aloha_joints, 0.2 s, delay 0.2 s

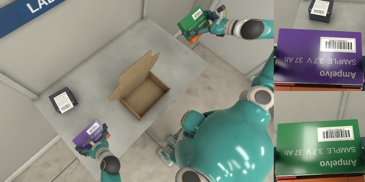R joints 98 102 -48 132 -101 74 -29, 450 -290 429, 87 1 -50, 1 -100 1, 126, tips 0 -82 141, 12 78 143, -12 80 142. L joints 72 114 -72 134 -122 41 -27, 448 398 180, 71 0 -70, 0 -100 0, 126, tips 0 81 141, 12 -79 142, -12 -80 142. Torso joints 483. Base. Camera 251 316 996, 25 -28 -93, -71 -71 3
[1.251, 1.988, -1.258, 2.340, -2.131, 0.708, -0.475, 1.00, 0.000, 0.081, 0.141, 0.012, -0.079, 0.142, -0.012, -0.080, 0.142, 1.719, 1.782, -0.841, 2.307, -1.770, 1.300, -0.502, 1.00, 0.000, -0.082, 0.141, 0.012, 0.078, 0.143, -0.012, 0.080, 0.142, 0.483, 0.000, 0.000, 0.000]

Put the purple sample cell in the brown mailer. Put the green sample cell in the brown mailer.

[1.250, 1.989, -1.259, 2.338, -2.128, 0.704, -0.479, 1.00, 0.000, 0.052, 0.150, 0.012, -0.055, 0.150, -0.012, -0.059, 0.149, 1.720, 1.775, -0.841, 2.306, -1.772, 1.306, -0.500, 1.00, 0.000, -0.056, 0.149, 0.012, 0.053, 0.151, -0.012, 0.060, 0.149, 0.483, 0.002, 0.005, -0.001]
